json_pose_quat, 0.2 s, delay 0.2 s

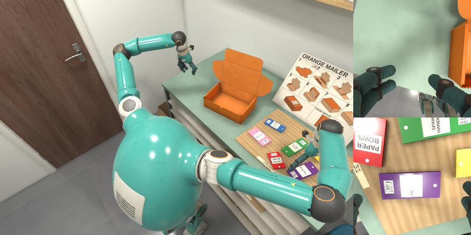R 395 -476 81, 1 1 -100, 87 -50 0, 126, tips 0 -79 144, 12 77 145, -12 78 145. L 513 255 187, 21 -1 -98, -2 -100 0, 45, tips 0 31 146, 12 -31 146, -12 -31 147. Base. Camera -252 -439 979, 43 50 -75, 65 -75 -12
{"right": {"position": [0.395, -0.476, 0.081], "rotation": [0.003, -0.867, -0.499, -0.005], "gripper": 0.126, "thumb": [0.000, -0.079, 0.144], "index": [0.012, 0.077, 0.145], "middle": [-0.012, 0.078, 0.145]}, "left": {"position": [0.513, 0.255, 0.187], "rotation": [0.002, 0.994, -0.008, 0.106], "gripper": 0.045, "thumb": [0.000, 0.031, 0.146], "index": [0.012, -0.031, 0.146], "middle": [-0.012, -0.031, 0.147]}, "base": [0.000, 0.000, 0.000]}

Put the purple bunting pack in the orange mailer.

{"right": {"position": [0.390, -0.475, 0.043], "rotation": [0.003, -0.867, -0.499, -0.004], "thumb": [0.000, -0.082, 0.142], "index": [0.012, 0.080, 0.143], "middle": [-0.012, 0.081, 0.143]}, "left": {"gripper": 0.046, "thumb": [0.000, 0.031, 0.145], "middle": [-0.012, -0.030, 0.147]}}
